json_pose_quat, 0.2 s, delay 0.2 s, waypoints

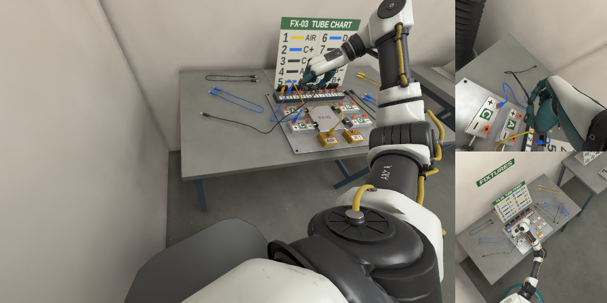R 439 -537 168, 12 -1 -99, 35 93 4, 2, tips 18 34 106, 20 57 108, 7 46 62, -10 44 55, -22 42 51. Base. Head -27 48. Camera 142 -41 487, 46 -30 -84, -45 -89 7
{"arm": {"position": [0.439, -0.537, 0.168], "rotation": [0.059, 0.181, 0.982, 0.008], "gripper": 0.002, "thumb": [0.018, 0.034, 0.106], "index": [0.020, 0.057, 0.108], "middle": [0.007, 0.046, 0.062], "ring": [-0.010, 0.044, 0.055], "little": [-0.022, 0.042, 0.051]}, "base": [0.000, 0.000, 0.000], "head": [-0.469, 0.838]}

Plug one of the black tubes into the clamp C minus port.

{"arm": {"position": [0.417, -0.560, 0.158], "rotation": [-0.067, 0.355, 0.926, 0.107], "gripper": 0.000, "thumb": [0.018, 0.041, 0.103], "index": [0.020, 0.050, 0.104], "ring": [-0.010, 0.043, 0.056], "little": [-0.021, 0.042, 0.051]}, "base": [0.000, 0.000, -0.001], "head": [-0.465, 0.838]}
